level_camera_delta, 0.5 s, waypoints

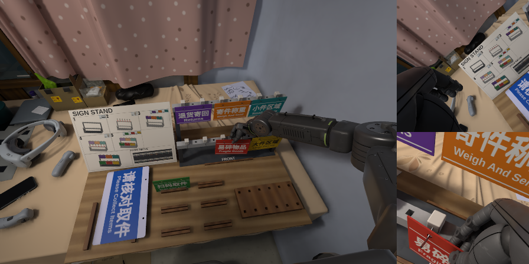R 151 626 479, -33 92 -20, -9 18 98, 2, tips 12 30 104, 20 46 106, 4 44 104, -8 36 47, -19 35 43. L -411 239 81, 0 100 0, 14 0 -99, 81, tips 13 10 103, 18 -89 104, 3 -90 105, -11 -90 102, -24 -88 86. Base. Head -8 50. Camera 820, 0 77 64, 100 0 0

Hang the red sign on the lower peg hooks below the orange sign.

R500500499500500500518t500494500i500509500m502517503r500497510l500499505 L500500499500500500500
